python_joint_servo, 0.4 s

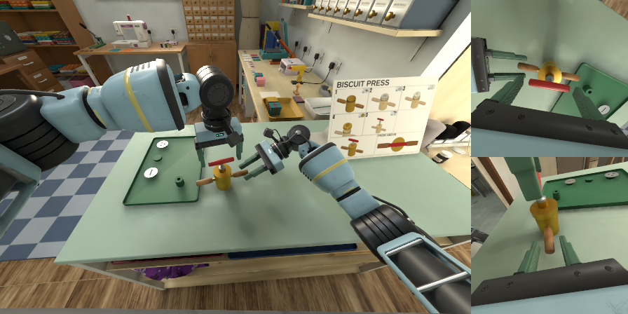R joints 80 16 -39 67 -81 88 -76, 556 -29 46, -28 83 -48, 95 32 1, 40. L joints 124 18 -89 87 95 -92 86, 532 47 134, 0 -1 -100, -28 96 -1, 98. Torso joints 369. Base. Camera 209 1 472, 70 1 -71, 1 -100 0
right.servo_j([1.388, 0.282, -0.686, 1.173, -1.407, 1.530, -1.324])
right.gripper.move(0.040)
left.servo_j([2.172, 0.309, -1.559, 1.515, 1.652, -1.605, 1.494])
left.gripper.move(0.098)
torso.move(0.369)
base.move(0.000, 0.000, 0.000)

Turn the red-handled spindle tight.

right.servo_j([1.445, 0.342, -0.650, 1.153, -1.353, 1.613, -1.323])
right.gripper.move(0.060)
left.servo_j([2.212, 0.419, -1.514, 1.737, 1.560, -1.531, 1.609])
